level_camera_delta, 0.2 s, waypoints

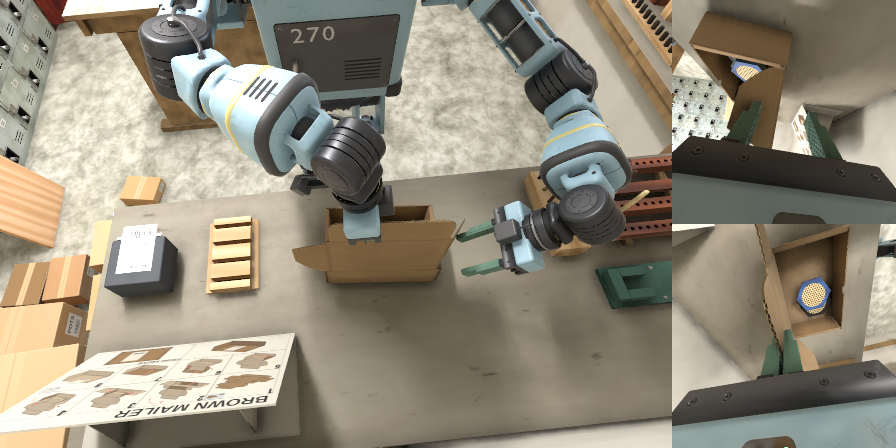R 37 577 287, 17 99 1, 0 -1 100, 2. L 220 667 282, -70 72 1, -2 0 -100, 58. Base. Camera 840, -3 89 46, 100 4 0

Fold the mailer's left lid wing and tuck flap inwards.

R500504499500502500498 L464499510500500501499 B500500500
